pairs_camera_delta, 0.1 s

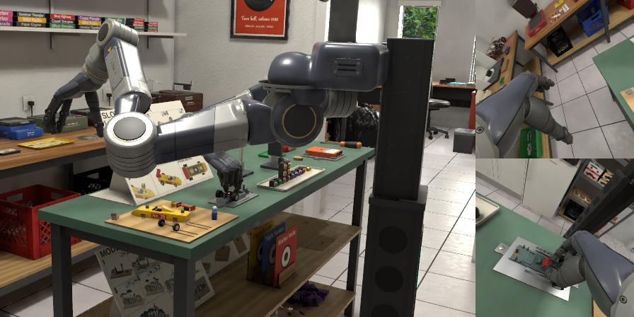R -19 94 1723, 10 92 37, 86 11 -49, 8, tips 15 30 124, 15 62 125, 7 45 64, -10 42 57, -22 41 52. L -361 -65 1276, -4 98 21, 94 11 -33, 96, tips 15 12 123, 21 -106 124, 4 -106 125, -13 -107 122, -28 -104 102. Base. Camera 499, 4 -98 -21

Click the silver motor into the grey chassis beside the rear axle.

R: position x=+0 y=+3 z=-1 rotation rx=+0.0 ry=+0.0 rz=+0.1 grip=-8 thumb thumb_x=+1 thumb_y=+6 thumb_z=-2 index index_x=+1 index_y=-6 index_z=-2 middle middle_x=+0 middle_y=+0 middle_z=+1 ring ring_x=+0 ring_y=+0 ring_z=+1 little little_x=+1 little_y=-1 little_z=+1 | L: position x=+0 y=+0 z=+0 rotation rx=+0.0 ry=+0.0 rz=+0.0
